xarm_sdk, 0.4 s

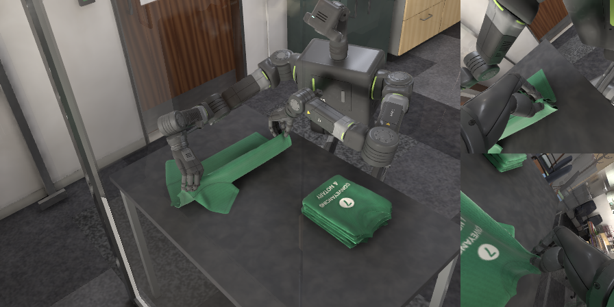R 673 -248 108, 17 -6 -98, 31 95 0, 0, tips 15 34 125, 22 49 125, 6 50 127, -12 47 122, -28 49 110. L 271 -117 108, -1 -1 -100, 31 95 -1, 0, tips 15 -36 125, 22 -51 126, 6 -51 126, -12 -47 122, -28 -49 109. Base. Camera 1547 562 1152, -63 -47 -62, -53 84 -9
right.set_servo_cartesian([673.3, -247.7, 107.7, -179.8, 10.6, 162.0])
right.set_gripper_position(3)
right.move_thumb(14.9, 34.0, 125.0)
right.move_index(21.9, 48.5, 125.1)
right.move_middle(6.5, 50.2, 127.2)
right.move_ring(-12.5, 47.5, 122.1)
right.move_little(-27.7, 48.8, 109.5)
left.set_servo_cartesian([270.9, -116.6, 107.5, -179.3, -0.3, 161.8])
left.set_gripper_position(0)
left.move_thumb(14.6, -36.4, 125.3)
left.move_index(21.6, -51.0, 125.9)
left.move_middle(5.7, -51.5, 126.1)
left.move_ring(-12.4, -47.5, 122.0)
left.move_little(-28.1, -49.3, 108.7)
base.move(0.0, 0.0, 0.0)

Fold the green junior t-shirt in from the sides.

right.set_servo_cartesian([664.6, -272.3, 136.6, -179.9, 11.6, 162.0])
right.set_gripper_position(0)
right.move_thumb(18.9, 69.9, 108.2)
right.move_index(18.3, 29.7, 116.0)
right.move_middle(4.8, 37.5, 120.2)
right.move_ring(-12.4, 47.3, 122.0)
right.move_little(-27.6, 48.7, 109.5)
left.set_servo_cartesian([262.4, -141.6, 136.8, -179.2, -0.3, 161.8])
left.move_thumb(19.1, -73.5, 107.3)
left.move_index(19.1, -30.7, 116.5)
left.move_middle(5.1, -40.4, 120.0)
left.move_ring(-12.4, -47.7, 121.9)
left.move_little(-27.9, -49.2, 108.7)
